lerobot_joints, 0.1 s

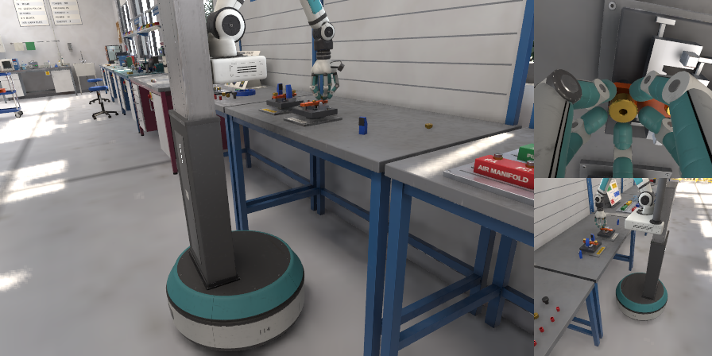R joints 0 26 126 0 28 -137, 474 1 917, 0 0 -100, -73 68 0, 30, tips 0 -23 146, 22 -7 146, 13 19 147, -14 19 146, -22 -7 146. Torso joints 741. Base. Camera -394 -1323 1150, 37 86 -35, 91 -42 -6
{"j1.pos": -0.2, "j2.pos": 25.9, "j3.pos": 126.2, "j4.pos": -0.4, "j5.pos": 27.9, "j6.pos": -136.7, "grip.pos": 19, "thumb_x.pos": 0.0, "thumb_y.pos": -23.3, "thumb_z.pos": 146.3, "index_x.pos": 22.2, "index_y.pos": -7.3, "index_z.pos": 146.2, "middle_x.pos": 13.4, "middle_y.pos": 18.5, "middle_z.pos": 146.8, "ring_x.pos": -14.0, "ring_y.pos": 18.9, "ring_z.pos": 146.2, "little_x.pos": -21.9, "little_y.pos": -7.0, "little_z.pos": 146.0, "t1.pos": 740.6, "forward.pos": 0.0, "left.pos": 0.0, "turn_left.pos": 0.0}

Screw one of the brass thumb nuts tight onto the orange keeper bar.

{"j1.pos": -0.2, "j2.pos": 25.9, "j3.pos": 126.3, "j4.pos": -0.6, "j5.pos": 27.7, "j6.pos": -160.6, "grip.pos": 19, "thumb_x.pos": 0.0, "thumb_y.pos": -23.0, "thumb_z.pos": 146.0, "index_x.pos": 21.5, "index_y.pos": -6.8, "index_z.pos": 146.2, "middle_x.pos": 13.4, "middle_y.pos": 18.3, "middle_z.pos": 146.8, "ring_x.pos": -13.7, "ring_y.pos": 18.5, "ring_z.pos": 146.2, "little_x.pos": -22.0, "little_y.pos": -7.1, "little_z.pos": 146.0, "t1.pos": 740.6, "forward.pos": 0.1, "left.pos": 0.0, "turn_left.pos": 0.0}
